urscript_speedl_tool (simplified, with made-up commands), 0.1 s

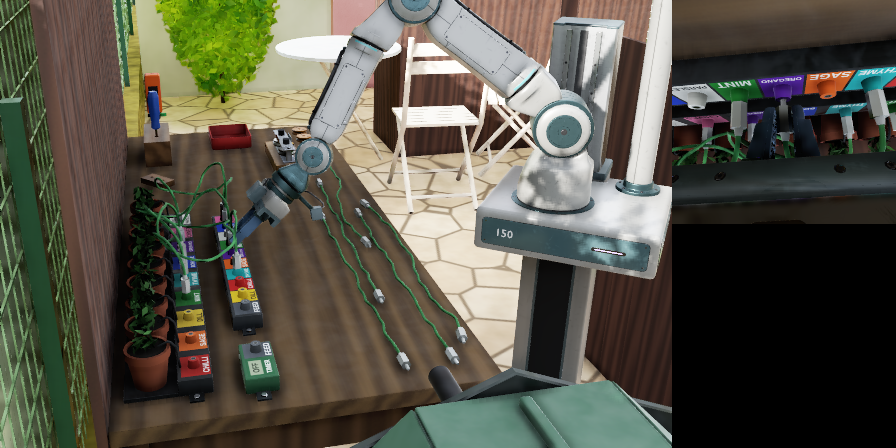R -201 634 1420, -71 69 -16, 22 0 -98, 15. Base. Camera 699, 0 39 92, 100 0 0

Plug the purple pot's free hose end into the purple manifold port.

speedl(in_tool([0.021, 0.001, 0.018, 0.00, 0.00, 0.00]), a=5)
rq_move(255)
set_base([0.000, 0.000, 0.00])
